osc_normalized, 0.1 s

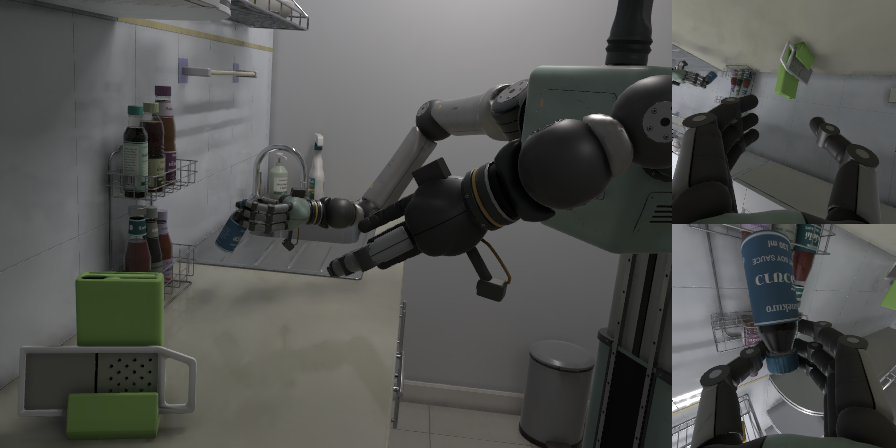R 571 -519 198, 98 18 7, -17 96 -21, 23, tips 0 -24 144, 23 23 147, 0 16 146, -23 14 145. L 546 253 319, 53 -67 -52, 72 68 -14, 60, tips 0 40 145, 23 -37 146, 0 -38 147, -23 -38 146. Base. Camera 755 887 502, -26 -94 -22, -96 25 6

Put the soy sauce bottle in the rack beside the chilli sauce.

[0.049, -0.061, 0.020, -0.009, -0.030, -0.026, 0.88, 0.000, 0.000, 0.000, 0.000, 0.000, 0.000, 0.000, 0.000, 0.000, 0.000, 0.000, 0.000, 0.000, 0.000, 0.000, 0.000, 0.000, 0.000, 0.05, 0.000, 0.000, 0.000, 0.000, 0.000, 0.000, 0.000, 0.000, 0.000, 0.000, 0.000, 0.000, 0.000, 0.000, 0.000]
